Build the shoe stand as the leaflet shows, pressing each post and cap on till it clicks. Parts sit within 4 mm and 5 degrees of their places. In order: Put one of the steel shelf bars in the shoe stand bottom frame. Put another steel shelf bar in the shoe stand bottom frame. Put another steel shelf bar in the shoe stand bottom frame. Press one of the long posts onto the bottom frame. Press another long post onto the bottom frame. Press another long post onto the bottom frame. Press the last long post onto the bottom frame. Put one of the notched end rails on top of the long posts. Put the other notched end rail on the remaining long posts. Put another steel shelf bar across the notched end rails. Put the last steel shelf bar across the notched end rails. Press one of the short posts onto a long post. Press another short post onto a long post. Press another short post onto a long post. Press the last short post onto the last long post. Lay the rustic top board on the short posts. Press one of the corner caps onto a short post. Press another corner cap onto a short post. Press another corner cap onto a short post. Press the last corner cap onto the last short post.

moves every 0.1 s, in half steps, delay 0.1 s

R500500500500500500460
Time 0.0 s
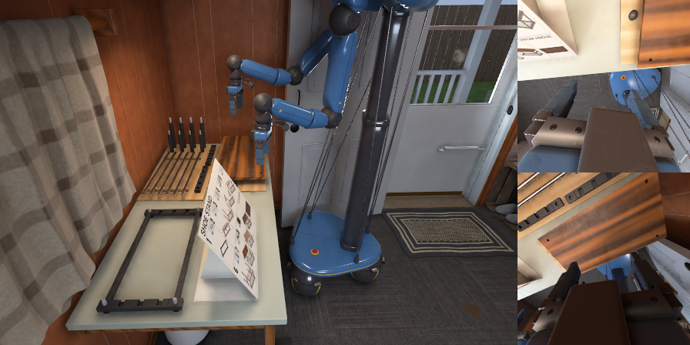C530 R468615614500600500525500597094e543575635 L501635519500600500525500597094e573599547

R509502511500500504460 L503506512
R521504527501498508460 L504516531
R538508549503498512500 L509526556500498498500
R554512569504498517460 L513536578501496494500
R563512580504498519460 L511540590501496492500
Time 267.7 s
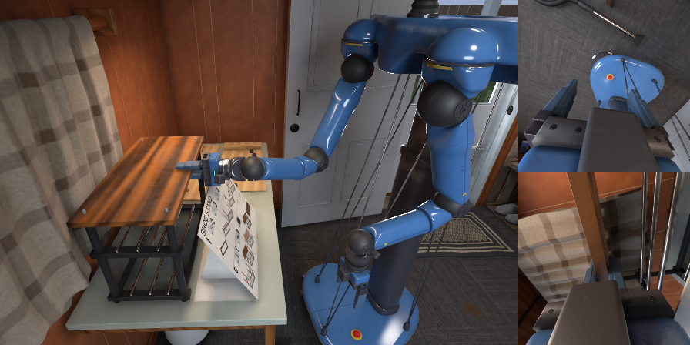C530 R434606445400501499501600500020e552624497 L573707411500600500470500596094e647629435

hold
hold
hold
R500502500
R511500502
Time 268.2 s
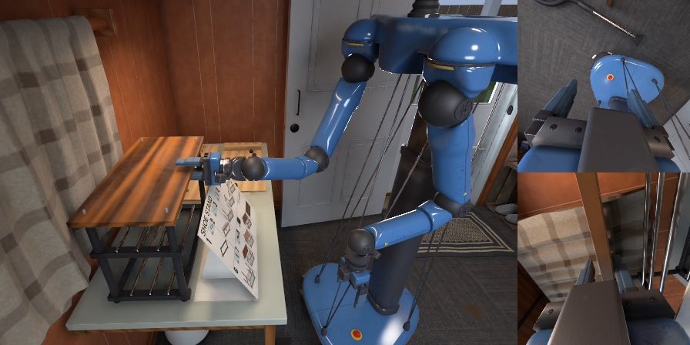C530 R435605445400499499499600500037e552625497 L573707412500600500470500596094e647629435

R529498501
R548498501
R560496500
R565496505
R564496511502502500500
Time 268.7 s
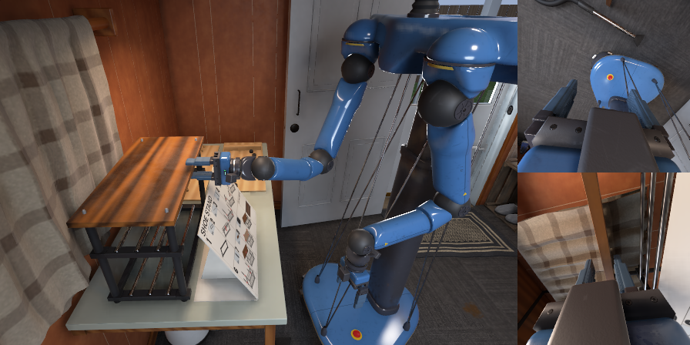C530 R444605446400499498499600500037e558628500 L573707411500600500470500596094e647629435

R556500528502504493503
R543506551505504488500
R531508562507506486500
R526506556505506486500
R519506547504504489500
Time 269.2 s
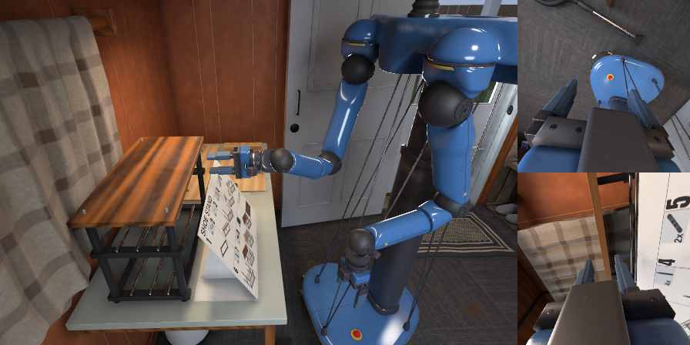C530 R458605456400507502507600503040e568633508 L573707411500600500470500596094e647629435

R516508539504504491500
R514510540504506491500
R513512546505506488500
R514516552505504488500
R513518556505506486500
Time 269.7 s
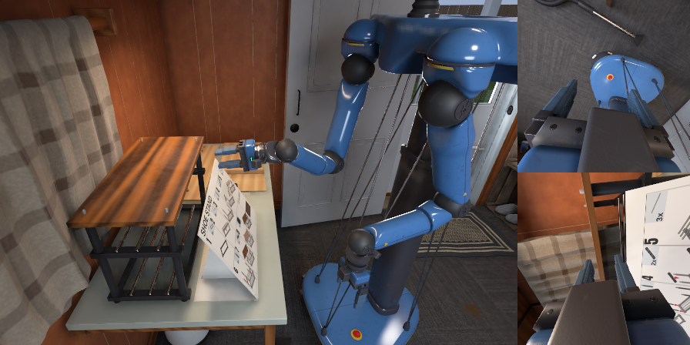C530 R463608469402517507518598507040e572635513 L573707411500600500470500596094e647629435

R512520561505506486500
R513522563507506486500
R512524567506508484500
R513526571506508482500
R514530575508506482500
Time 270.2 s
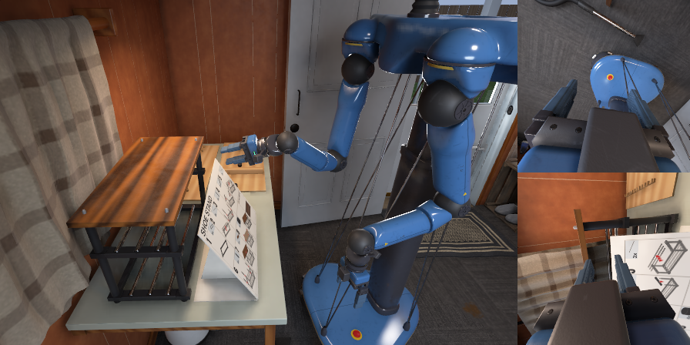C530 R466614486405530513531594511040e577637520 L573707411500600500470500596094e647629435

R512530577508506482500
R511532582508508482500
R512534584507510480500
R512534584507510480500
R512536586509508479500
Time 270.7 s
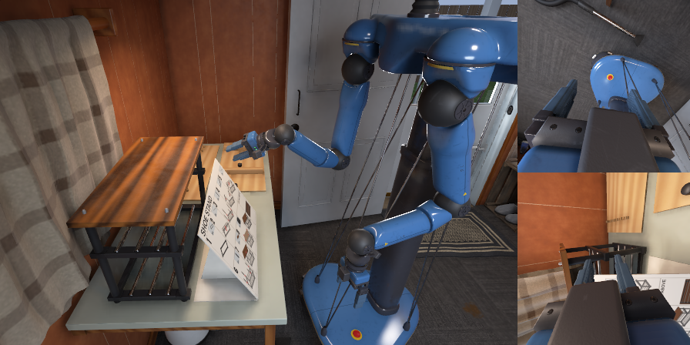C530 R469623508414545522549586515040e582638525 L573707412500600500470500596094e647629435

R513536587509508479500
R511536588507510480500
R508528568506506484500
R505512530
R501502504501502498500
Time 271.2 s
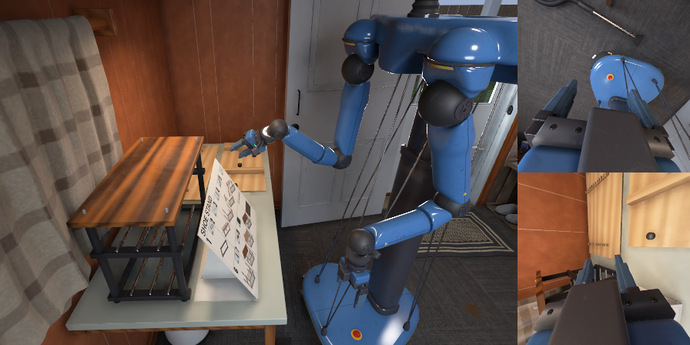C530 R472633531425558532565574517040e584638528 L573707412500600500470500596094e647629435

hold
hold
hold
hold
R498502500
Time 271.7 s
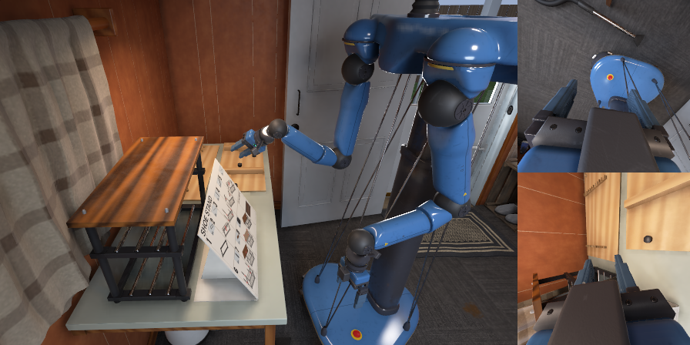C530 R472633531426559533566573517040e584638528 L573707411500600500470500596094e647629435

R496506499
hold
hold
R501502504
R505514532502502493500
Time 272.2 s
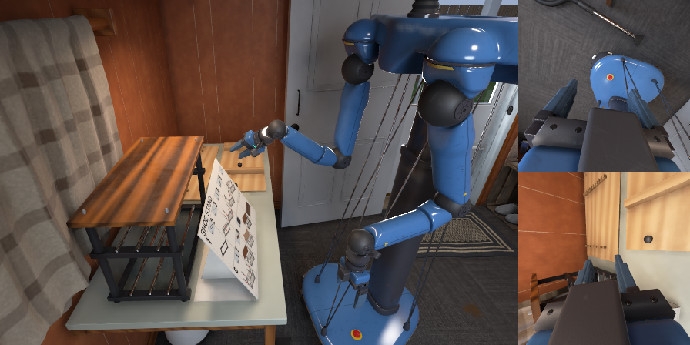C530 R472634531426559533566573517040e583638528 L573707411500600500470500596094e647629435

R509526564506506484500
R510532576508508482500
R510532576506508482500
R512530575506506482500
R511528573508506482500
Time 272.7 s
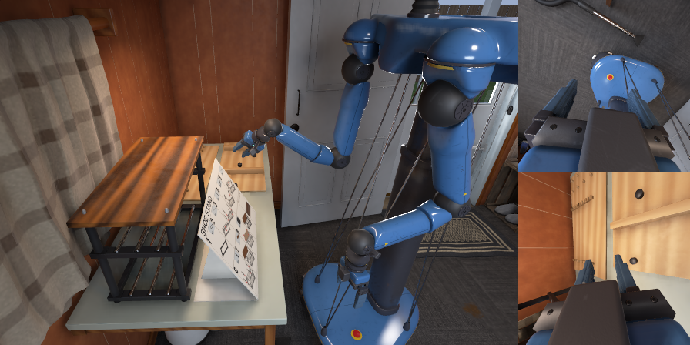C530 R474642549437567540576562517040e583638528 L573707412500600500470500596094e647629435

R511528573508508482500
R511528573508508484500
R511528571506506484500
R511528571506506484500
R513526571508508484500
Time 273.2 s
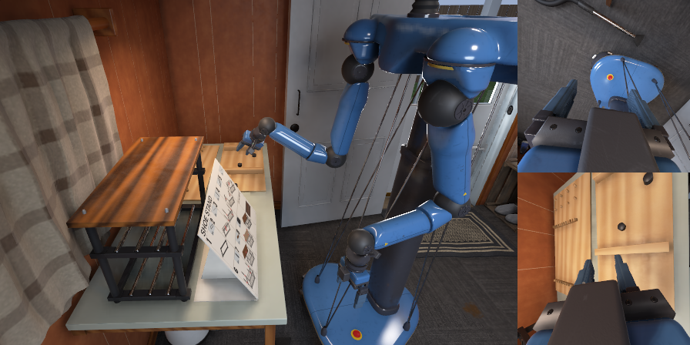C530 R477650570451573548587547516040e579638530 L573707411500600500470500596094e647629435

R512526569508508482500
R510524569506506482500
R510524569506506484500
R512524569506506484500
R512524567506506484500
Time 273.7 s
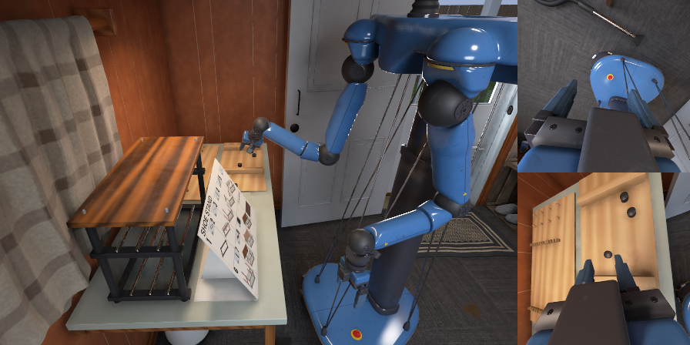C530 R480657590467576556594532513040e572637533 L573707411500600500470500596094e647629435

R511524565507508486500
R511522565507508486500
R511522565506506484500
R511520565506506484500
R513520563507506486500
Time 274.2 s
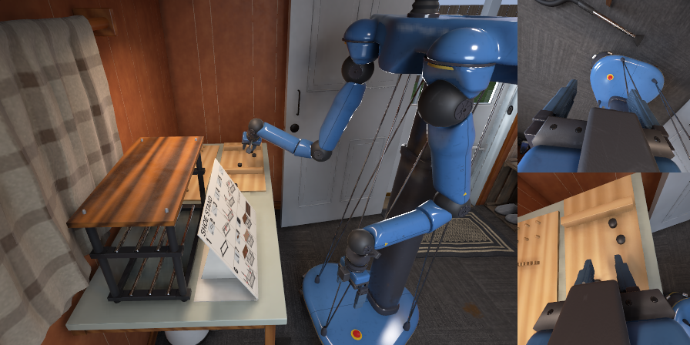C530 R483664608482576562598516508040e565635539 L573707411500600500470500596094e647629435

R513520563507504486500
R511518563507506486500
R512518557505506486500
R508514543504504489500
R506508527502502493500
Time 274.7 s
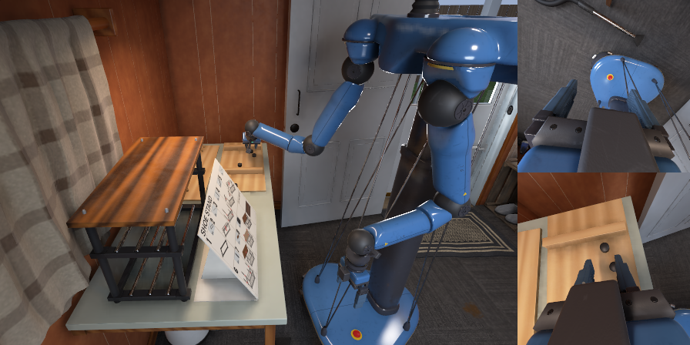C530 R486670625495574567600503504040e558631545 L573707412500600500470500596094e647629435

R504502516
R502502508501500498500
hold
hold
hold
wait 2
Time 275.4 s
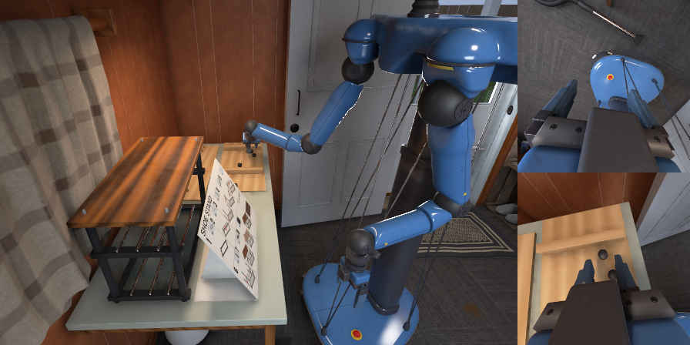C530 R486671628498573568600500503040e556630548 L573707412500600500470500596094e647629435

R498510511
R497522521
R496526526500502500500
R496528526
R496528526
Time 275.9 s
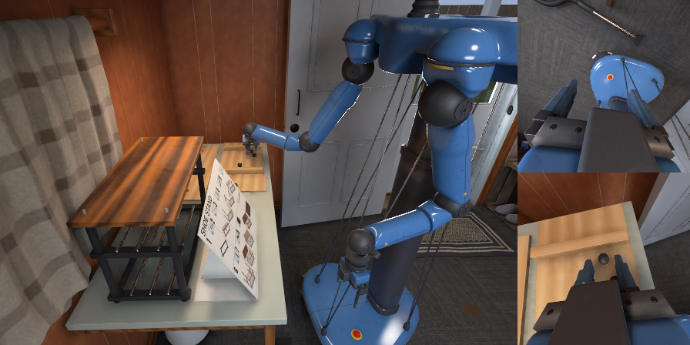C530 R485675633499573568600500502040e554629550 L573707412500600500470500596094e647629435

R498524525
R501520520
R500516516
R500510508
hold
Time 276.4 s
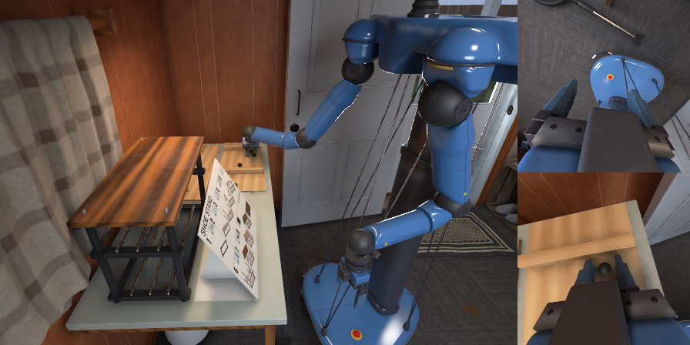C530 R485682639499573568600500502040e551626554 L573707412500600500470500596094e647629435

hold
R500498500500500502460
R500500500
hold
hold
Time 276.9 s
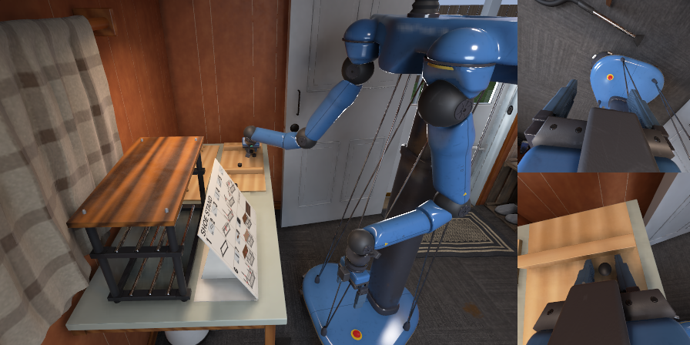C530 R485682639498573568600501502036e551626554 L573707411500600500470500596094e647629435

hold
hold
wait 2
R500482500
R500462498
R496452491500496500500
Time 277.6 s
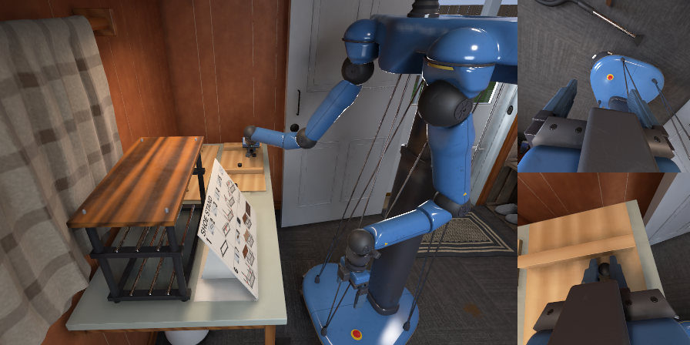C530 R485680639498573568600500502023e551626554 L573707412500600500470500596094e647629435

R493452479500490500500
R485456462500486500500
R480460449500480498500
R476462444500478500500
R476464444500478500500
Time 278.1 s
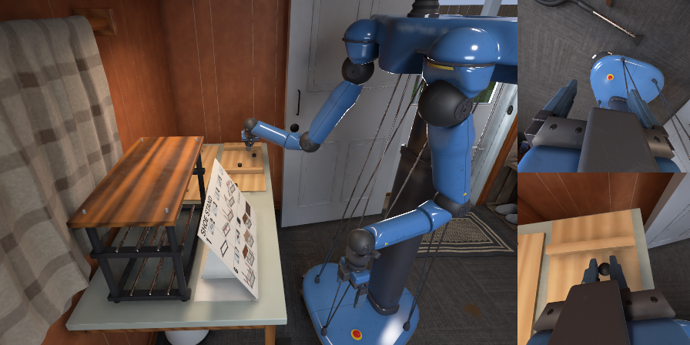C530 R482668631491573567599500514023e555629549 L573707412500600500470500596094e647629435

R479466447500480500500
R480470451500480500500
R481472453500480500500
R480470451500482500500
R480468449500482500500
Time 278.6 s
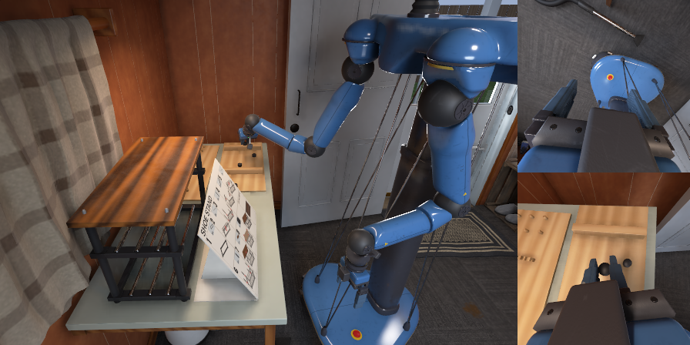C530 R476659616477573564594500533023e559632543 L573707412500600500470500596094e647629435

R479468447500480500500
R479466445500478500500
R478464443500478500500
R476464444500478500500
R476464442500476500500
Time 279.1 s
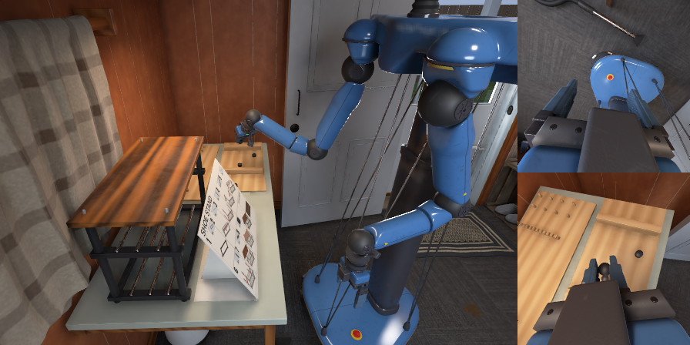C530 R470649601465573559586500551023e561633539 L573707411500600500470500596094e647629435

R477462440500476500500
R476462436500476500500
R476462436500476500500
R474460434498474500500
R474458434498474500500
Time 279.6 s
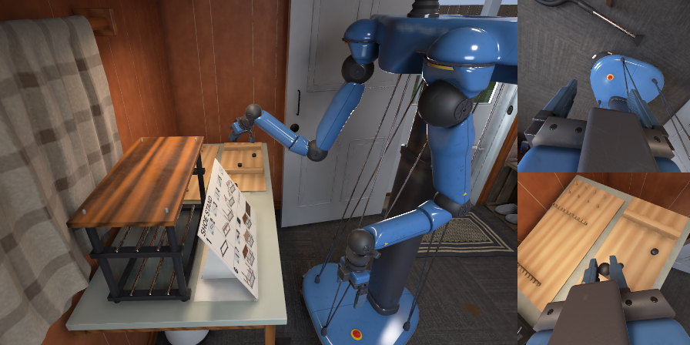C530 R464639583453573549572500569023e560633536 L573707411500600500470500596094e647629435

R474458432500474500500
R475458432500474500500
R475458432500474500500
R476460432500474500500
R475460432500474500500
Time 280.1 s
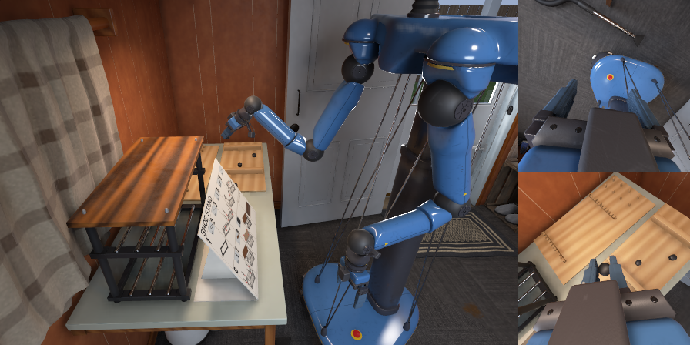C530 R457627564442573535552500585023e555632534 L573707412500600500470500596094e647629435

R478460433500476500500
R478460435500476500500
R477462438498476500500
R479462439498476500500
R479462439500476500500
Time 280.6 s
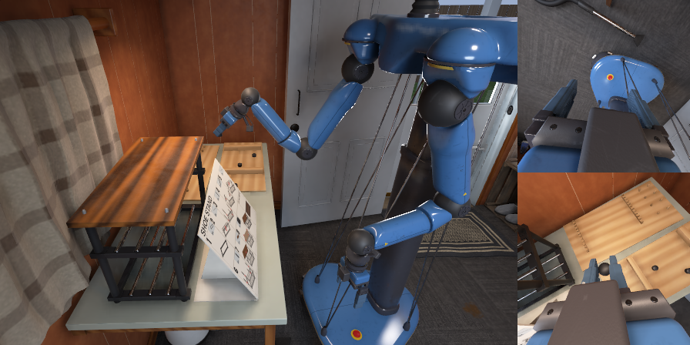C530 R451616546435573521531500595023e547628531 L573707411500600500470500596094e647629435

R479464439500478500500
R482466441500478500500
R483466445500478500500
R483468446500480500500
R484468448498480500500
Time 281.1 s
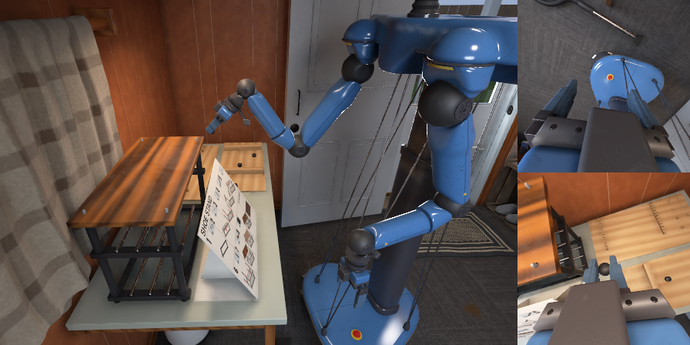C530 R445606529432573506509500600023e538623527 L573707411500600500470500596094e647629435

R484468450498482500500
R484470450500482500500
R483468445500480500500
R482464441500478500500
R481464439500476500500
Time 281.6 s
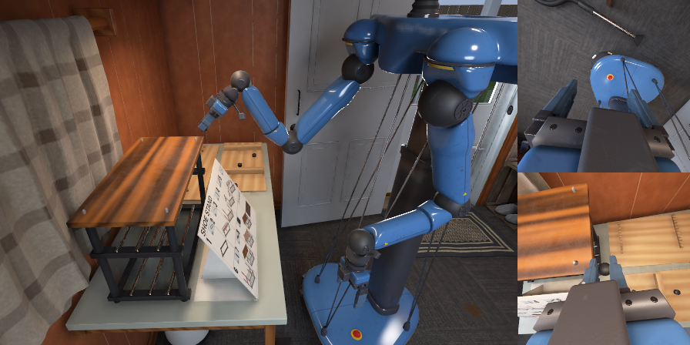C530 R441597514432573493491500600023e530617523 L573707412500600500470500596094e647629435

R482466441500478500500
R486482452500482500500
R492500467498486500500
R496510484
R499512496
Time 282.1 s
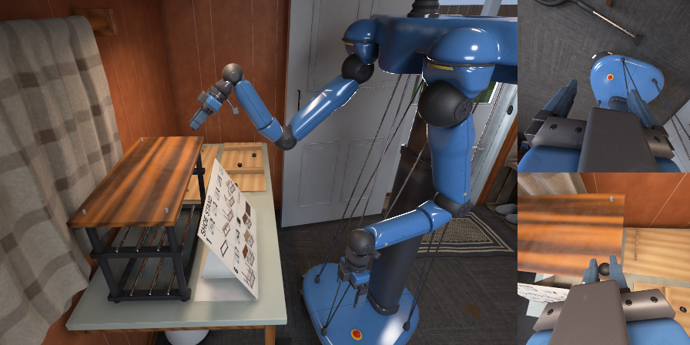C530 R437592500435573481472500596023e524611519 L573707411500600500470500596094e647629435

R500508500
R500504500
hold
R500500500
hold
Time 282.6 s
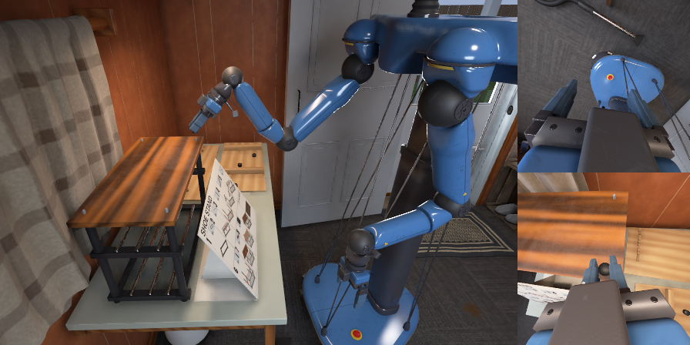C530 R436594499435573480472501596023e525612519 L573707411500600500470500596094e647629435

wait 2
R500510500502500501500
R500518498
R500520498
R500516498
R500510498
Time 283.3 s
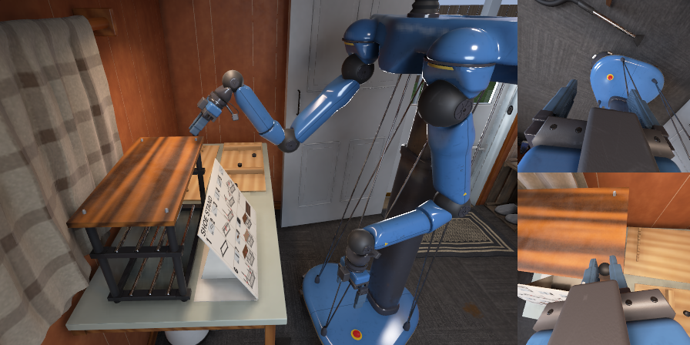C530 R436597499434573481472500596023e527614519 L573707411500600500470500596094e647629435

R500508500
R500506500
R500506500
R500506500
R500508500
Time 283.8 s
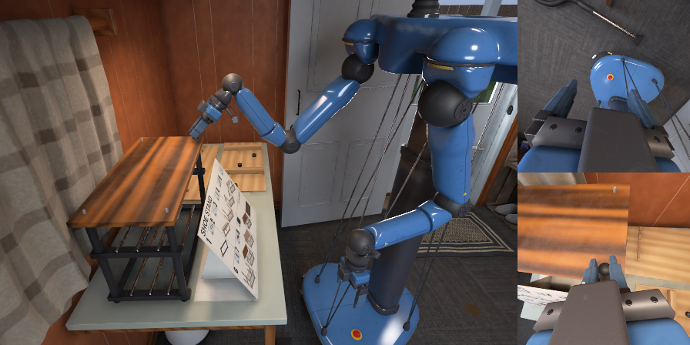C530 R436599499434573481472500596023e528615519 L573707411500600500470500596094e647629435

R502508500
R502510500
hold
hold
hold
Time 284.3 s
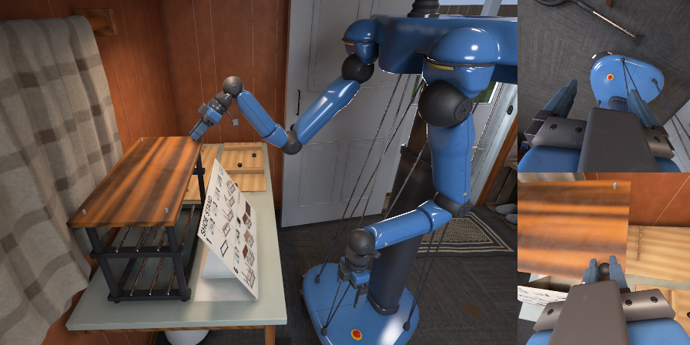C530 R436601499434573481472500596023e529616519 L573707411500600500470500596094e647629435

R498508500501500498500
R496514501501500496500
R496522501501500494500
R494530501502500491500
R492534502
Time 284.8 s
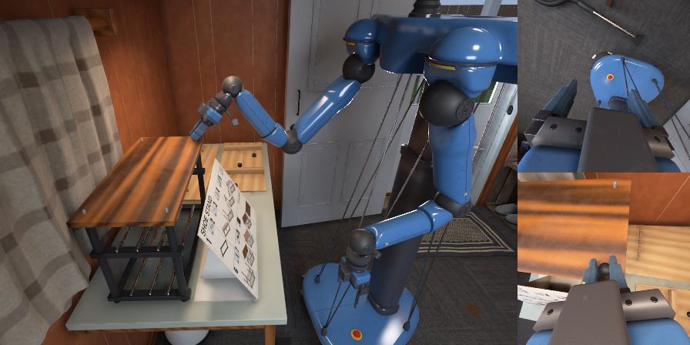C530 R436602499435574481472500596023e529616519 L574707411500600500470500596094e647629435

R492538502502500491500
hold
hold
R494526501501500494500
R498514500500500498500
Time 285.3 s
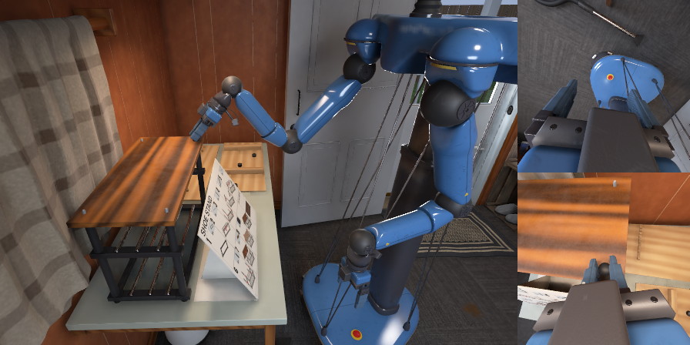C530 R436602499436574481472500596023e529615519 L574707411500600500470500596094e647629435

R498502500500498500500
R500492500500498502500
hold
R502490500
hold
hold
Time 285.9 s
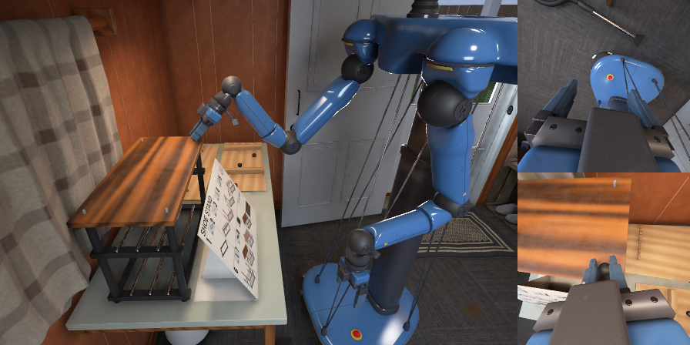C530 R436602499435574481471500596023e529616519 L573707411500600500470500596094e647629435

R500494500499500502517
R502498500
hold
R504500501
R512490505
R525478510
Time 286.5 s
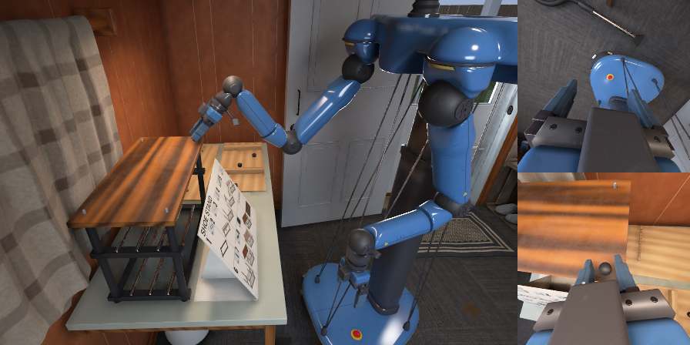C530 R437601499435573481472500596040e529616519 L573707411500600500470500596094e647629435

R535480525
R540490540
R535502543
R523512538
R516516533
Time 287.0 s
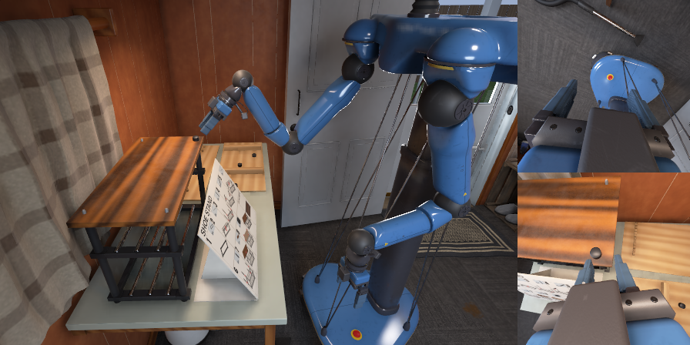C530 R445598506434573481472500596040e532618523 L573707411500600500470500596094e647629435

R514518532
R517520535
R521522544
R525528552
R526534558
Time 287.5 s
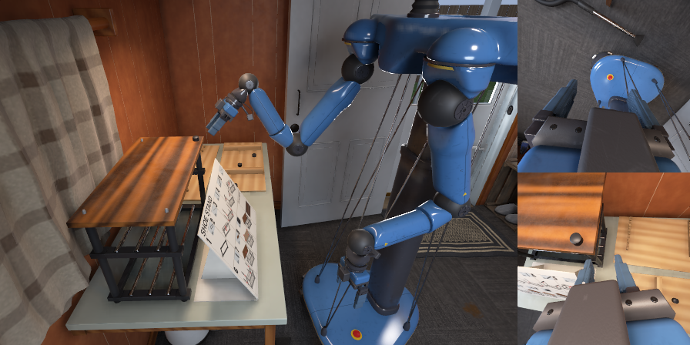C530 R450603517435573481471500596040e538623528 L573707411500600500470500596094e647629435

R530540565
R532544573
R533548578
R536552582
R536552584
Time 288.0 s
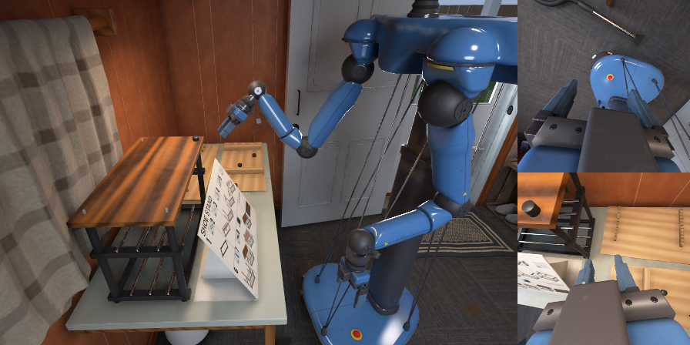C530 R458615536435573480471500596040e550630536 L573707411500600500470500596094e647629435

R537552586
R537554586
R536554584
R535552584
R535554584
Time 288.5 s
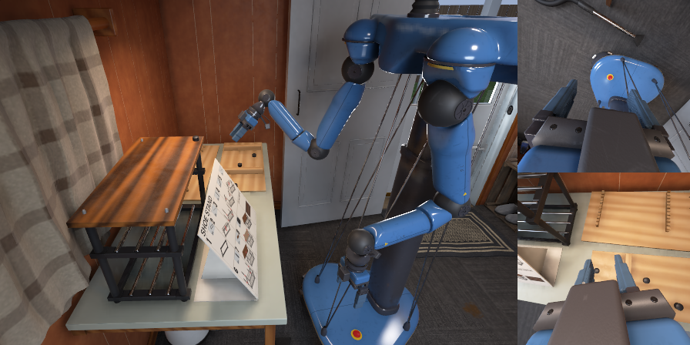C530 R468630560435573480471500596040e564634541 L573707412500600500470500596094e647629435

R537554586
R536554584
R536552584
R536550582
R533546577
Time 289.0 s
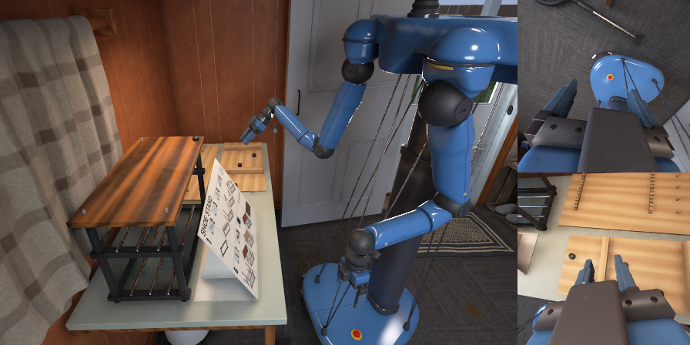C530 R478645584435573480471500596040e570635546 L573707412500600500470500596094e647629435

R532546573
R531544571
R530540567
R529538563
R528538559
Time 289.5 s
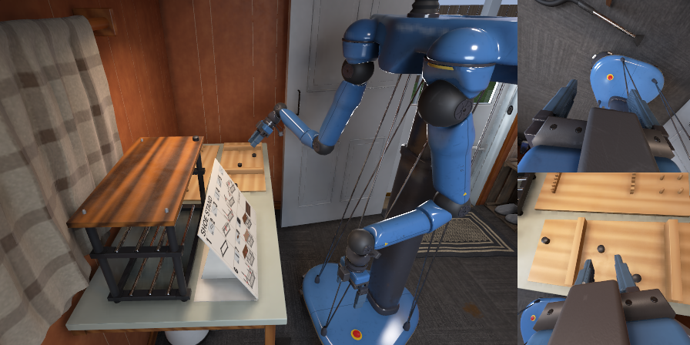C530 R487657604435573480471500596040e571633553 L573707412500600500470500596094e647629435

R526534556
R525532552
R522528548
R520524542
R516520533
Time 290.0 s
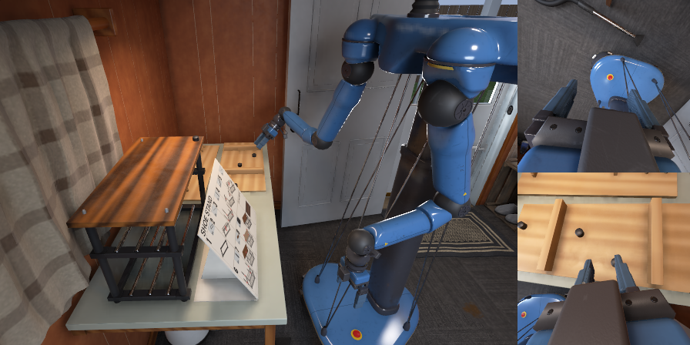C530 R494667620435573480471500596040e570630561 L573707412500600500470500596094e647629435

R511514522
R507508513
R504502507
hold
R500500500
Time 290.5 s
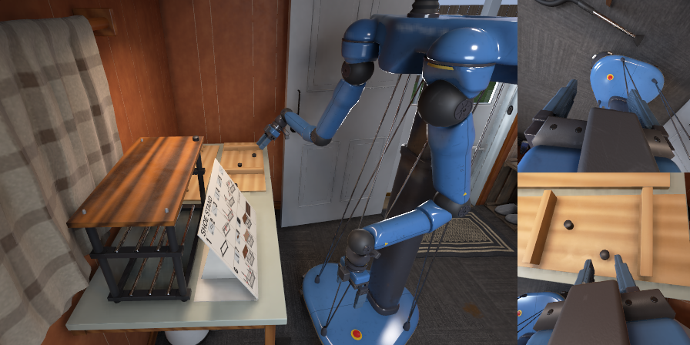C530 R497670625435573480471500596040e570629565 L573707412500600500470500596094e647629435

hold
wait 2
R491510498
R482522494
R478528493
R476528493
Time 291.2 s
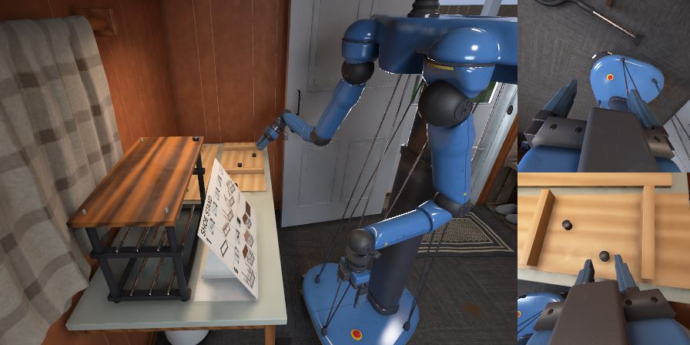C530 R495673625435573480471500596040e569628565 L573707412500600500470500596094e647629435

R475528491
R478526493
R480522494
R485516495
R491508498
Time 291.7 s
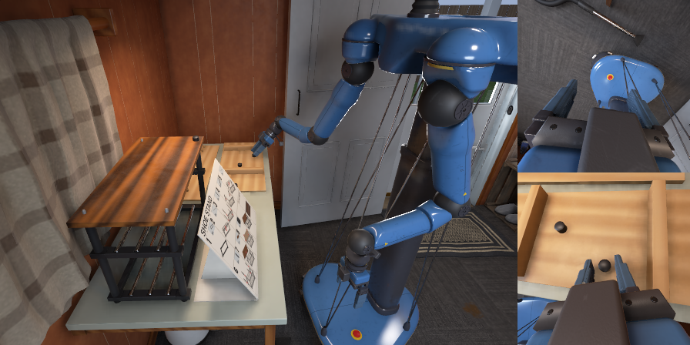C530 R488681623435573480471500596040e566627566 L573707412500600500470500596094e647629435

hold
hold
R502500500500500500460
hold
hold
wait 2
